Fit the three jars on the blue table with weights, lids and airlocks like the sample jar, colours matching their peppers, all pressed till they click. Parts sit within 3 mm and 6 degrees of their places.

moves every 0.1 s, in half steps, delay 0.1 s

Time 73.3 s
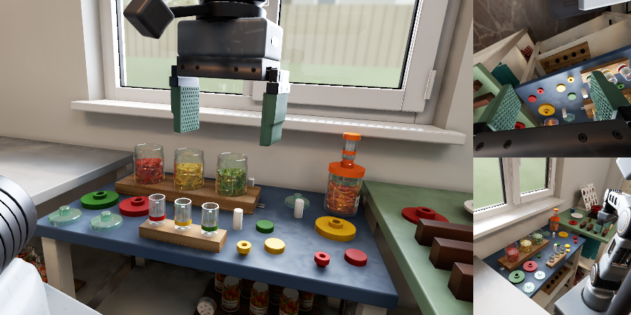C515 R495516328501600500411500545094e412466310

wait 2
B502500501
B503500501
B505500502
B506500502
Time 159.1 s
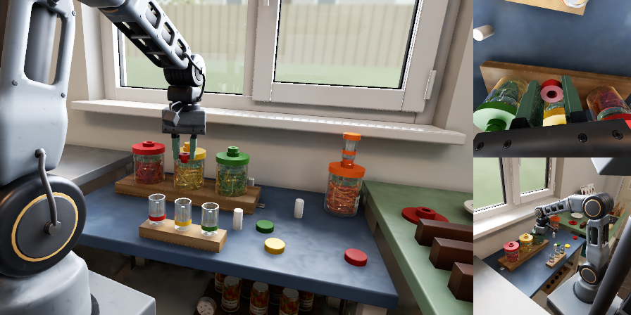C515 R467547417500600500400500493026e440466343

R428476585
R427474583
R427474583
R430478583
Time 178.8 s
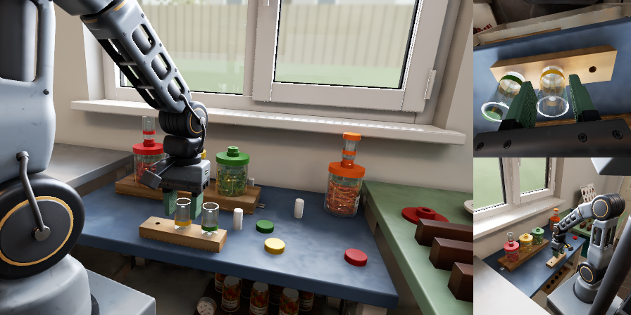C515 R473570387500600500403500524043e438464333

hold
hold
R500496500
R500478500
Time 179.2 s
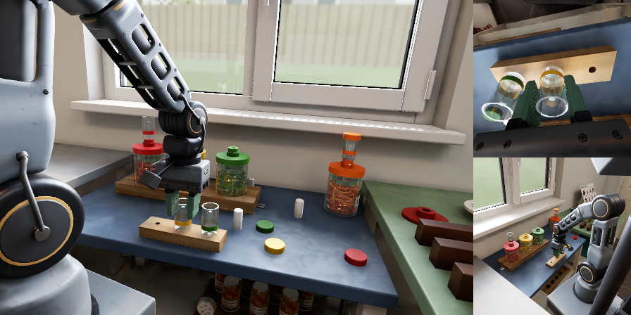C515 R473570387500600500403500524033e438464333

R500454503
R500424511
R499406523
R497402547
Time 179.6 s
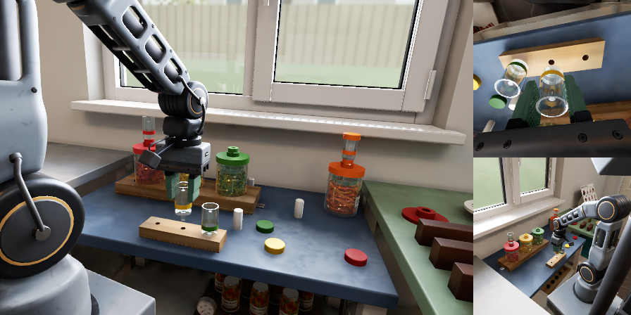C515 R473558388500600500403500524033e435464328

R493414569
R491428587
R490440599
R490450604
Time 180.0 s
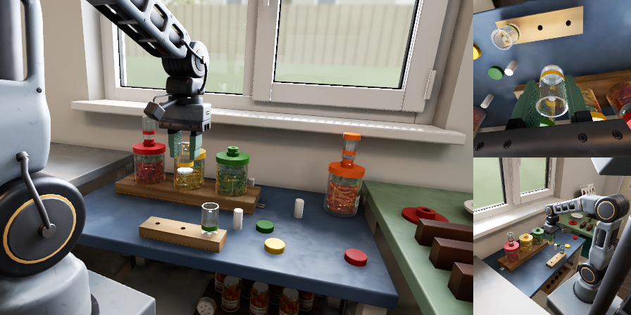C515 R471541403500600500403500524033e435464329

R488456606
R488458606
R490458607
R490462604
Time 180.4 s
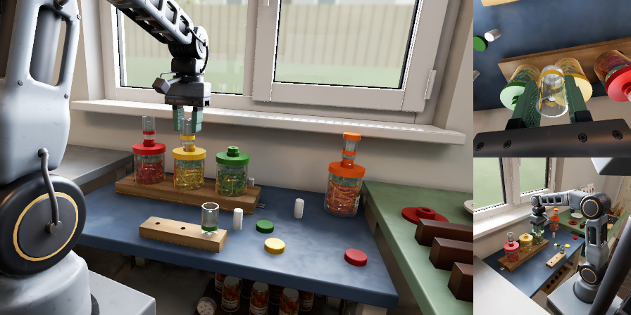C515 R469531425500600499403500524033e440466344

R490468596
R491488573
R494506546
R498510521
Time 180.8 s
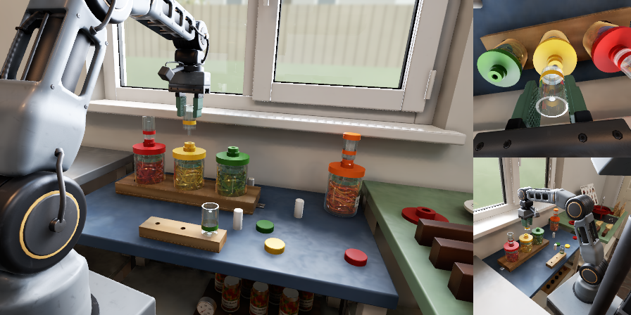C515 R467527443500600499403500523033e443472360

hold
hold
hold
R501512501
R501526501
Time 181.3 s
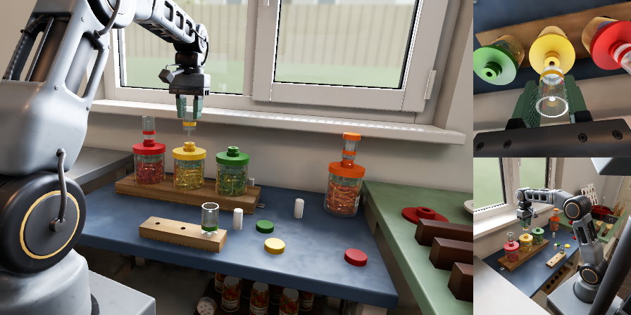C515 R467528444500600500403500524033e444474363

R501528501
R500524500
R500524500
R500526500
